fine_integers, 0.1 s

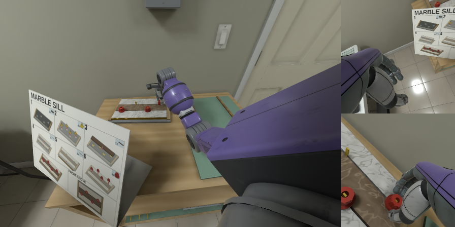R 587 -459 49, -2 -1 -100, 86 -51 -1, 35, tips 14 21 124, 24 71 126, 6 72 125, -10 42 63. L 558 292 435, -37 20 -91, -79 44 42, 30, tips 15 -24 125, 23 -69 125, 6 -69 125, -10 -40 66. Base. Head -49 41. Camera 154 -63 459, 50 -56 -66, -75 -66 0
58694,-45943,4888,27322,15485,-281,3549,1430,2090,12412,2394,7127,12550,633,7150,12540,-984,4158,6262,55782,29249,43475,14560,-24753,-5444,2976,1518,-2438,12458,2338,-6907,12495,593,-6920,12518,-1012,-4018,6582,0,0,0,-8474,7214

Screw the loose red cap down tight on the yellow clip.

58766,-45974,4957,22525,22036,-114,3540,1486,2122,12445,2389,7145,12590,647,7157,12552,-986,4051,6516,55781,29214,43482,14561,-24757,-5454,2969,1545,-2414,12472,2335,-6912,12493,589,-6937,12579,-1011,-4018,6591,12,11,1,-8448,7205
